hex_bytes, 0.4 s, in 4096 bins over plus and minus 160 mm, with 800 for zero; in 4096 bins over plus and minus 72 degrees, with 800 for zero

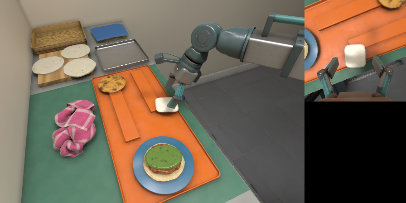R 50 439 464, -41 91 -3, -4 1 100, 90. Camera 498, -1 71 71, 100 2 0

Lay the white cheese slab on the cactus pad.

7EB7FA963800800800108
